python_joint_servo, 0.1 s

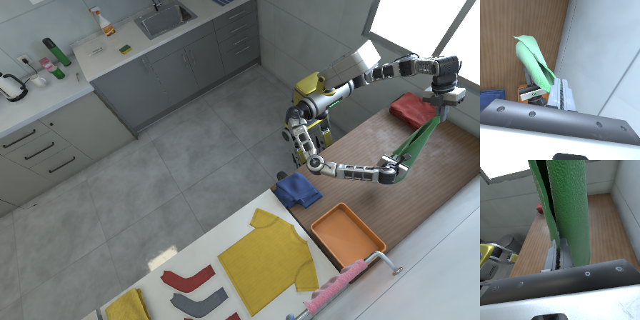R joints 83 22 -67 63 -49 78 -65, 518 16 294, -22 85 -47, 97 25 0, 4. L joints 131 10 -82 48 93 -106 -50, 530 92 541, 47 1 -88, 88 1 47, 3. Torso joints 375. Base. Camera 662 -808 1345, -49 17 -86, 54 83 -14
right.servo_j([1.452, 0.387, -1.171, 1.103, -0.857, 1.355, -1.142])
right.gripper.move(0.004)
left.servo_j([2.292, 0.167, -1.431, 0.836, 1.619, -1.857, -0.869])
left.gripper.move(0.003)
torso.move(0.375)
base.move(0.000, 0.000, 0.000)

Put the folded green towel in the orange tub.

right.servo_j([1.462, 0.407, -1.176, 1.141, -0.868, 1.342, -1.118])
right.gripper.move(0.006)
left.servo_j([2.291, 0.178, -1.428, 0.859, 1.621, -1.859, -0.857])
left.gripper.move(0.000)
